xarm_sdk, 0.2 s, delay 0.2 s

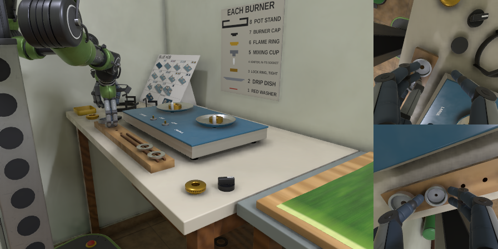R 227 -40 866, 0 0 -100, -39 -92 0, 47, tips 0 -32 145, 12 31 147, -12 32 146. L 277 59 916, 0 -1 -100, 99 13 0, 60, tips 0 39 146, 12 -38 147, -12 -38 146. Base. Camera -264 -991 1131, 65 71 -27, 73 -69 -3
right.set_servo_cartesian([226.6, -40.1, 865.9, 179.9, 0.0, -22.9])
right.set_gripper_position(314)
right.move_thumb(0.0, -32.2, 145.3)
right.move_index(11.5, 31.2, 146.6)
right.move_middle(-11.5, 31.7, 146.3)
left.set_servo_cartesian([276.9, 58.6, 915.7, 180.0, 0.5, 97.7])
left.set_gripper_position(408)
left.move_thumb(0.0, 39.5, 145.8)
left.move_index(11.5, -38.1, 146.6)
left.move_middle(-11.5, -38.1, 146.4)
base.move(0.0, 0.0, 0.0)

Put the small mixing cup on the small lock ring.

right.set_servo_cartesian([226.6, -39.9, 859.7, 179.9, -0.1, -23.0])
right.set_gripper_position(174)
right.move_thumb(0.0, -25.1, 144.4)
right.move_index(11.5, 25.1, 146.2)
right.move_middle(-11.5, 26.7, 146.3)
left.move_thumb(0.0, 39.7, 145.9)
left.move_index(11.5, -37.8, 146.6)
left.move_middle(-11.5, -38.2, 146.5)
base.move(0.0, 0.1, 0.0)
